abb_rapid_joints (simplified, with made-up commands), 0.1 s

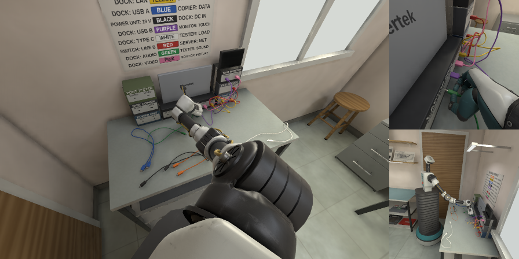R joints 27 34 47 -6 -63 126, 462 -671 829, 50 -15 -85, -55 -81 -18, 0, tips 17 35 107, 19 56 107, 7 45 63, -10 42 56, -22 42 51. Torso joints 396. Base. Head -56 48. Camera 41 -71 1496, 36 -55 -75, -83 -56 1
MoveAbsJ [26.6,34.2,47.1,-5.8,-63.4,126.0], v10, fine, tool0;
g_MoveTo 0.0;
Set_thumb [16.8,35.5,107.1];
Set_index [18.8,55.6,107.2];
Set_middle [6.8,44.7,62.9];
Set_ring [-10.0,42.2,55.9];
Set_little [-21.8,41.5,51.2];
Set_torso [396.3];
Set_base [0.0,0.0,0.0];
Set_head [-56.0,48.2];

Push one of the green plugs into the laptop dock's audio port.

MoveAbsJ [28.3,34.1,44.7,-6.3,-62.2,125.4], v100, fine, tool0;
g_MoveTo 0.3;
Set_thumb [20.4,56.3,92.4];
Set_index [22.8,37.7,95.0];
Set_middle [6.8,44.7,62.8];
Set_ring [-10.1,42.4,55.8];
Set_little [-21.1,40.7,51.8];
Set_base [-0.1,0.0,0.0];
